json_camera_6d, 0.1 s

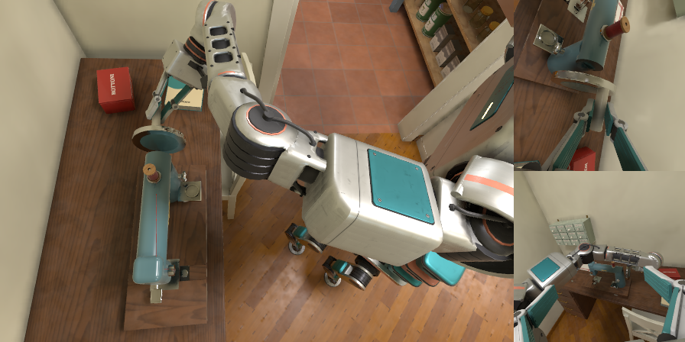R 284 -336 436, -82 56 6, -53 -80 29, 144. L -251 -145 733, -63 66 41, -69 -22 -69, 20. Camera 918, 10 -38 -92
{"right": {"position": [0.284, -0.336, 0.436], "rotation": [-0.211, -0.210, -0.955, -0.527, -0.798, 0.292], "gripper": 0.144}, "left": {"position": [-0.251, -0.145, 0.733], "rotation": [0.367, 0.713, -0.597, -0.689, -0.223, -0.690], "gripper": 0.020}}

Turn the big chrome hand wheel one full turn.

{"right": {"position": [0.284, -0.336, 0.436], "rotation": [-0.212, -0.210, -0.954, -0.527, -0.798, 0.293], "gripper": 0.144}, "left": {"position": [-0.292, -0.138, 0.742], "rotation": [0.370, 0.714, -0.594, -0.678, -0.229, -0.698], "gripper": 0.014}}
